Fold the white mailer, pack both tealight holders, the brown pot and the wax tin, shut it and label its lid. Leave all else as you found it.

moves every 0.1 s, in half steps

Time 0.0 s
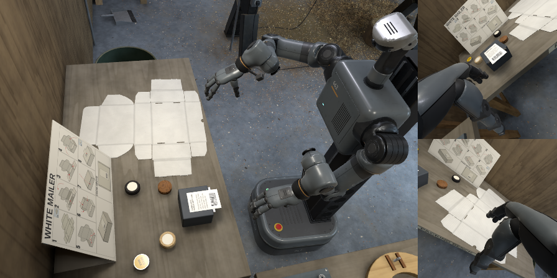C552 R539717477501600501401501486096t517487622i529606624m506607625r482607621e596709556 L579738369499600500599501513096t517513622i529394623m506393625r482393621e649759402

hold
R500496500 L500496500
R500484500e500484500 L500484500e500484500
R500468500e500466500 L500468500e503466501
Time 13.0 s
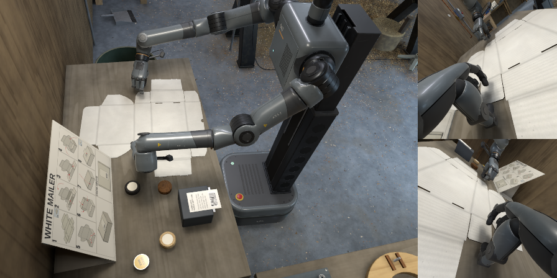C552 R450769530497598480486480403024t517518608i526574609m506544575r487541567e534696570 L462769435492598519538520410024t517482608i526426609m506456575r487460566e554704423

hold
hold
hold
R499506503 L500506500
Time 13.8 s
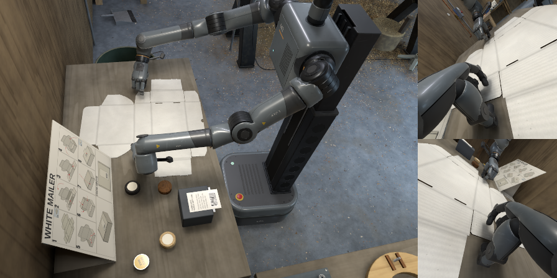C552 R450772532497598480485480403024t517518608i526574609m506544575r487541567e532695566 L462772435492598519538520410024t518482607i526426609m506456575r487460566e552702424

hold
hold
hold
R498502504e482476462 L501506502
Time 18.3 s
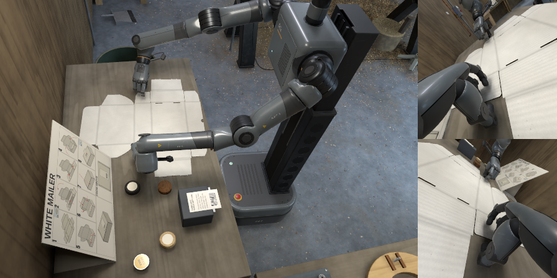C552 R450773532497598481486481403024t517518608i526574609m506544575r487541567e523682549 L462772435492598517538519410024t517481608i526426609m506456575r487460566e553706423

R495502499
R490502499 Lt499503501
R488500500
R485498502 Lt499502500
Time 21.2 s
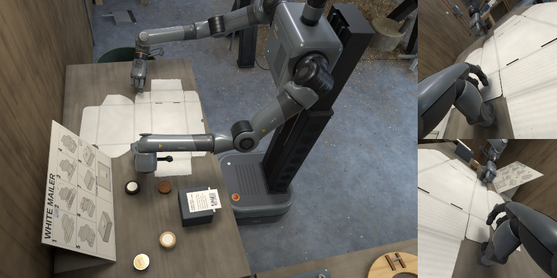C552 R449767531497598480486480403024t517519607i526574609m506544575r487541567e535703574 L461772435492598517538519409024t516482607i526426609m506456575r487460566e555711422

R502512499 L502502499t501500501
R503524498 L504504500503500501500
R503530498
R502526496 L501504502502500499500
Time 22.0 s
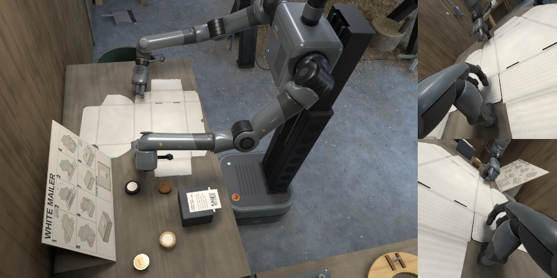C552 R450773527497598480486480403024t517518607i526574609m506544575r487541567e534704570 L462772438493598518538519410025t518482607i526426609m506456575r487460566e555712423

R502502485 L497504518
hold
R500504488
Rt502503500 Lt501497500
R501504490 L497506514
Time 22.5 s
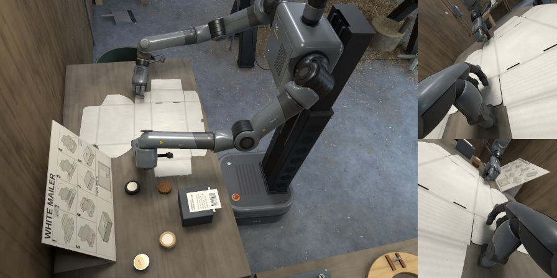C552 R451773527497598481486481403026t516516608i526574609m506544575r487541567e535705571 L462772439493598517538519409027t517484608i526426609m506456575r487460566e556712423

R498504501t503504499 L496506524
R497506514t503505499 L494506536
R496504521 L494506541
R497502518t503506499 L494504541t501496499
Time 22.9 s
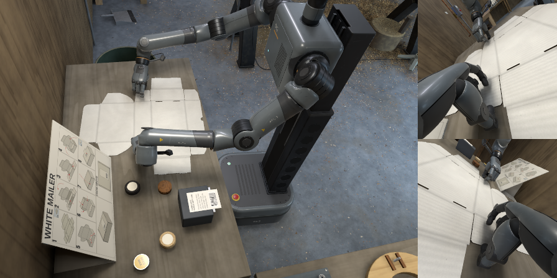C552 R450773530497598481486481403026t517516608i526574609m506544575r487541567e535704571 L461772442493598517538518409028t516485608i526426609m506456575r487460566e556712425

R498492508 L496496533
R500480496t502507498 L497484523
R500468484 L497470518t502496499
R503462477t502508497 L498462520
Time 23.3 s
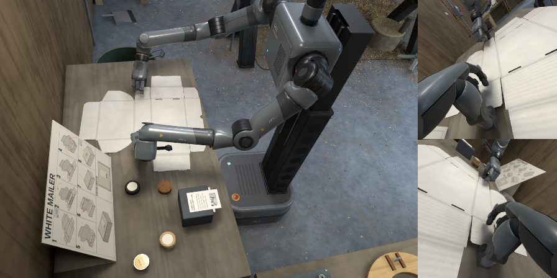C552 R450770532497598481485481403027t517516608i526574609m506544575r487541567e536704574 L460769446493598517538519409029t516486609i526426609m506456575r487460566e556713425

R504460472t503509497 L498460527
R505462466t503509497 L496462535
R505468457t503509498 L494466544
R506474452 L492470549t503494498
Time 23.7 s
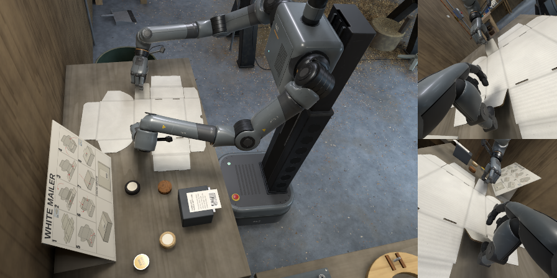C552 R450760528497598481486481403023t517520606i526574609m506544575r487541567e537704577 L460759450492598517538519409029t515486608i526426609m506456575r487460566e557714426

R507482449 L491478555e501504509
R505492450497500499500 L492490556505500501500t503496500e501502502
R503500451487500501500t502500501 L491504555515500505500t503498501e504506507
R504508453476500503500t501498502 L492514552524500509500e507508508
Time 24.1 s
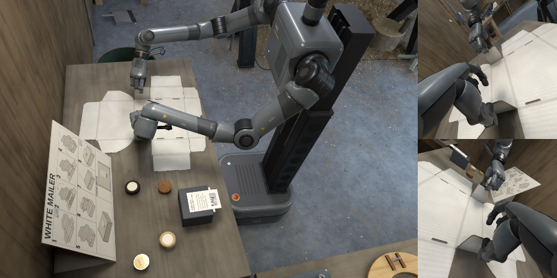C552 R452756517496597477486477404016t519526605i526574609m506544575r487541567e537705575 L458754460490597521537523410022t518480606i526426609m506456575r487460566e557714427

R505514455469500502500t500496503 L493524551530500510500e510510505
R504518453467500504500t499494503 L496528547531500512500t500505502e511510503
R504518453468500505500t499495502 L495520545532498514500t499503501e507506503
R508522460470502504500t498495502 L498522539529498513500e500500504
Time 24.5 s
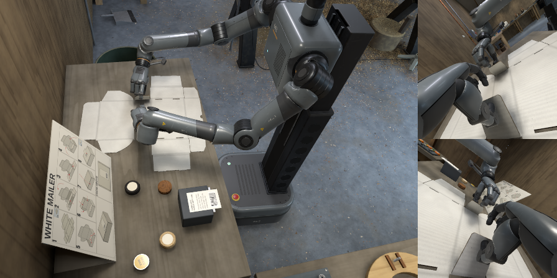C552 R452759506494590456487456411022t519521608i526574609m506544575r487541567e539710570 L457758472483590541534544417024t519482608i526426609m506456575r487460566e558716428

R509528469474500504500 L499526533525500511500t499501500e494496509
R505532474479500503500 L498530527521500508500t499500500e488494514
R503536477487500501500t499499500 L496536521512500504500
R505536481 L499536517
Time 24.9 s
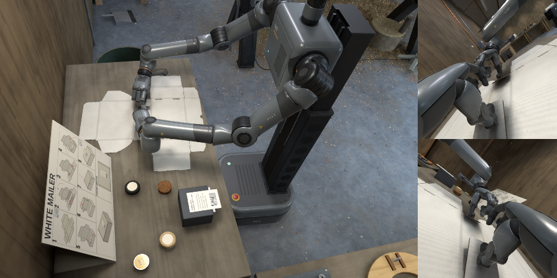C552 R454765500492581443488442419025t517517609i526574609m506544575r487541567e538711562 L456764478478581554532558425025t518483608i526426609m506456575r487460566e556714431

R504522488 L502522511
R502510496503500501500t500501499 L503512505497500499500t499499499
R495486508510500497500 L498488492492500495500
R491458524520500495500t502501499 L497460476483500491500e516504460
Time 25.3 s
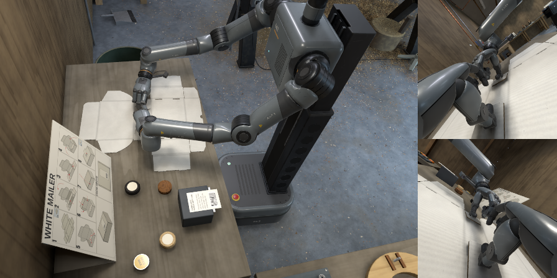C552 R454766499492584446488445417025t516518608i526574609m506544575r487541567e538711562 L456765478479584550532555423024t516482607i526426609m506456575r487460566e556714430

R491446547524500497500 L504448453478500490500t501500500
R500454566524500497500e502482557 L518454438478502490500
R520460572524494497500e511484568 L538458435479506492500
R540458574522486498500e523488573 L559460439480512494500
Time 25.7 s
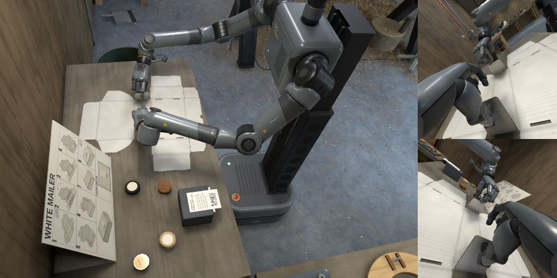C552 R454756512495592462488462408024t517518608i526574609m506544575r487541567e540709575 L460755466485592536534539414024t517482607i526426609m506456575r487460566e560714419

R550470579518486499500 L569472437484514493500
R549482585513488499500 L570484430487514494500
R543502591511490498500 L565500421490510495500
R535516596509494499500 L557516416492506495500
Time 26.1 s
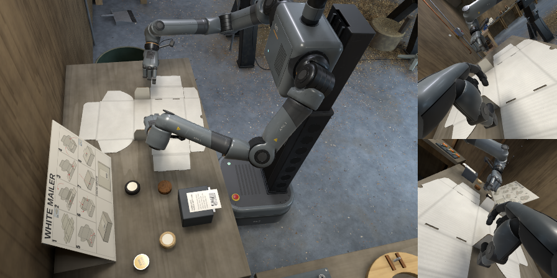C552 R465752531498596473497473404024t517518608i526574609m506544575r487541567e548707589 L475751451492596526527528408024t517482607i526426609m506456575r487460566e570715407

R531524598506496499500 L554524416493504497500
R529524599506496499500 L555524413493504497500
R530526596506496499500 L556526415493504497500
R529532590507496500500 L553532421493504497500
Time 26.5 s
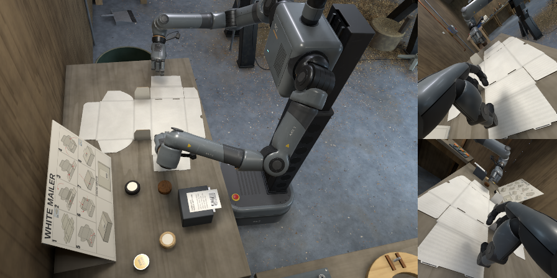C552 R472757552499597477499477403024t517518608i526574609m506544575r487541567e555706597 L487756432494597521525522406024t517482607i526426609m506456575r487460566e581714399

R520556565506498499500 L538556442
R513576537503498498500 L520574464
R505556516 L510556485499502498500
R500520504
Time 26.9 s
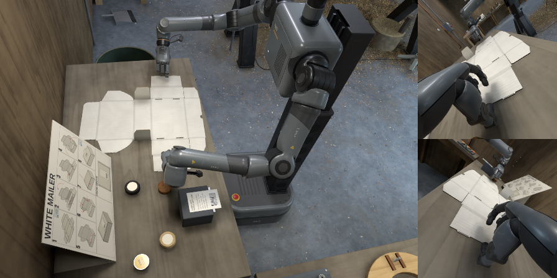C552 R475769562500598480501480402024t517518608i526574609m506544575r487541567e556707597 L492768423495598520524521405024t517482607i526426609m506456575r487460566e584715398

L500500500
hold
hold
hold
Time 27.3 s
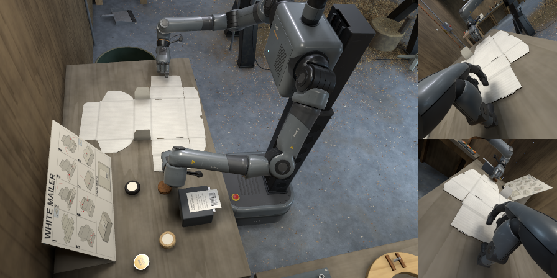C552 R475769562500598480501480402024t517518608i526574609m506544575r487541567e556707597 L493768423495598519524520405024t517482607i526426609m506456575r487460566e584715398

hold
L498500501
hold
L500500500
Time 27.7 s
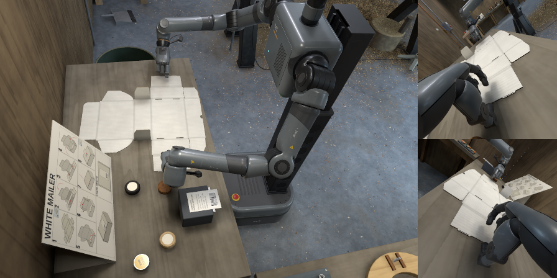C552 R475769562500598480501480402024t517518608i526574609m506544575r487541567e556707597 L492768423495598519524520405024t517482607i526426609m506456575r487460566e584715398

hold
hold
R500508500 L499508498
R499514498 L499516498
R499518498 L499518498
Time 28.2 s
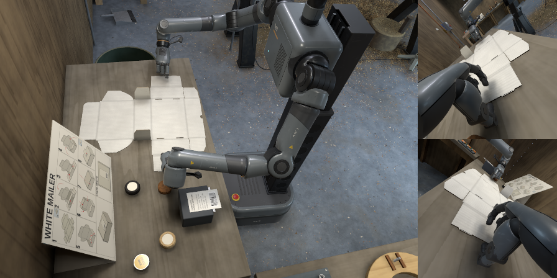C552 R475771562500598480501480402024t517518608i526574609m506544575r487541567e556708596 L492770423495598519524520405024t517482607i526426609m506456575r487460566e583715399

R500518496 L499518498
R502512487 L498510508
R502504480 L498504520
R503502475 L498504527
